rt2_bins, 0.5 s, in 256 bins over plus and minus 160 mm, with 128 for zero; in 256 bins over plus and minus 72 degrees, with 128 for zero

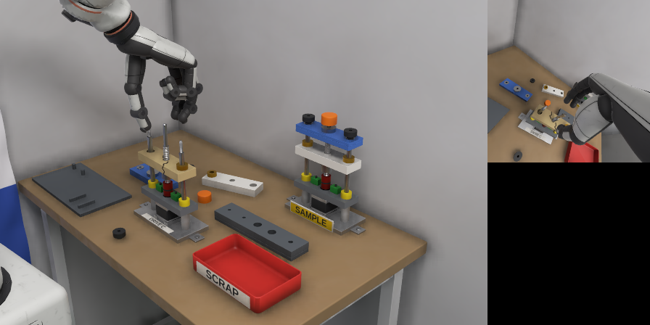R 549 99 237, -1 -3 -100, 99 -11 -1, 58, tips 21 27 177, 34 106 178, 9 106 178, -14 57 93, -31 55 85. Base. Camera -166 -754 651, 67 61 -42, 66 -75 -1

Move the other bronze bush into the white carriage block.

0 128 128 76 119 129 128 146 128 128 128 128 128 128 128 128 128 128 128 128 128 128 128 128 128 128
